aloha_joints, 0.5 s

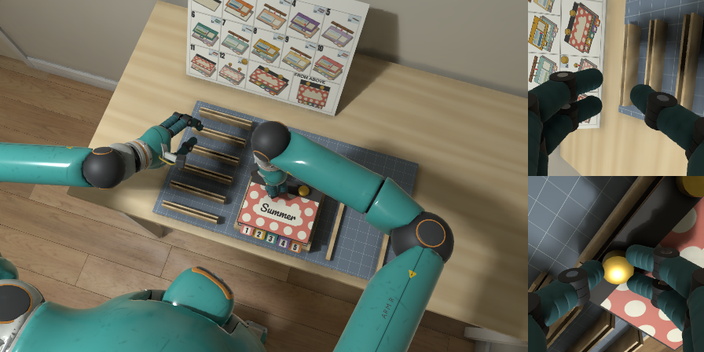R joints 88 38 -75 97 -96 85 35, 443 -41 903, 1 0 -100, -75 -66 -1, 16, tips 0 -17 146, 12 15 146, -12 15 146. L joints 56 70 -52 137 36 -62 79, 467 147 976, 69 -33 -64, -69 -2 -73, 20, tips 0 19 146, 12 -18 147, -12 -18 147. Torso joints 479. Base. Camera 164 -121 1839, 29 10 -95, 31 -95 0
[0.969, 1.229, -0.903, 2.390, 0.628, -1.090, 1.381, 0.16, 0.000, 0.019, 0.146, 0.012, -0.018, 0.147, -0.012, -0.018, 0.147, 1.532, 0.666, -1.307, 1.692, -1.669, 1.492, 0.618, 0.12, 0.000, -0.017, 0.146, 0.012, 0.015, 0.146, -0.012, 0.015, 0.146, 0.479, 0.000, 0.000, 0.000]

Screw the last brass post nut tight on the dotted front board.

[0.969, 1.228, -0.903, 2.390, 0.629, -1.092, 1.381, 0.16, 0.000, 0.020, 0.146, 0.012, -0.018, 0.147, -0.012, -0.018, 0.147, 1.527, 0.667, -1.303, 1.690, -1.667, 1.498, 0.722, 0.00, 0.000, 0.004, 0.137, 0.012, 0.001, 0.141, -0.012, 0.002, 0.141, 0.479, 0.000, 0.000, 0.000]
